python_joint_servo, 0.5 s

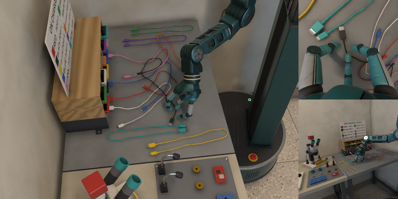R joints -51 -1 93 29 -66 89, 315 313 21, 40 13 -91, 58 -80 14, 30, tips 0 -35 152, 15 9 152, -14 8 152. Torso joints 735. Base. Camera 245 1081 1058, 13 -61 -78, -99 -14 -6
arm.servo_j([-0.886, -0.018, 1.617, 0.508, -1.147, 1.547])
arm.gripper.move(0.030)
arm.move_thumb(0.000, -0.035, 0.152)
arm.move_index(0.015, 0.009, 0.152)
arm.move_middle(-0.014, 0.008, 0.152)
torso.move(0.735)
base.move(0.000, 0.000, 0.000)

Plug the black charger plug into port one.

arm.servo_j([-0.961, -0.104, 1.709, 0.475, -1.118, 1.622])
arm.move_middle(-0.015, 0.009, 0.152)
